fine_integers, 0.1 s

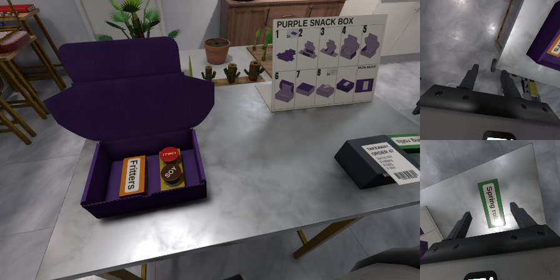R 315 -722 100, -5 -23 -97, -98 21 0, 86. L 317 320 162, 0 0 -100, 0 -100 0, 50. Base. Camera 116 -23 437, 66 -20 -73, -28 -96 0
31535,-72238,9956,18498,-22937,2153,8576,31657,32025,16215,-31402,-18,7,4968,0,0,0

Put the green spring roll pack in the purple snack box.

31760,-72385,8122,18438,-22907,2255,8828,31674,32032,16212,-31399,-21,13,4968,3,-1,3
